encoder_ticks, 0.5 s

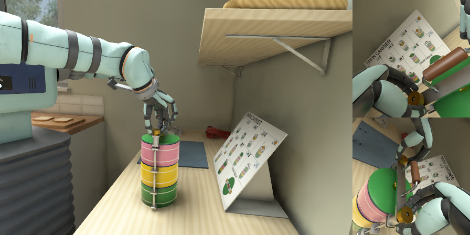R joints 91 21 -78 70 113 -57 7, 499 126 1117, 0 0 -100, 29 96 0, 25, tips 12 20 105, 20 59 106, 5 58 105. L joints 59 68 -53 124 90 -121 136, 457 265 1117, 1 -1 -100, -85 -53 0, 25, tips 13 -21 105, 20 -58 105, 6 -58 106. Torso joints 376. Base. Camera 768 -348 1259, -39 90 -19, 91 41 4
3085,2281,1160,2842,3329,1400,2128,25,12,20,105,20,59,106,5,58,105,2717,2823,1445,3454,3073,675,3593,25,13,-21,105,20,-58,105,6,-58,106,376,0,0,2048

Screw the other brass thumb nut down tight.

3200,2291,1005,2950,3101,1456,2703,3,15,44,97,19,47,102,4,46,101,2580,2877,1587,3465,2973,965,3092,3,14,-39,100,19,-50,103,5,-49,102,376,0,0,2048
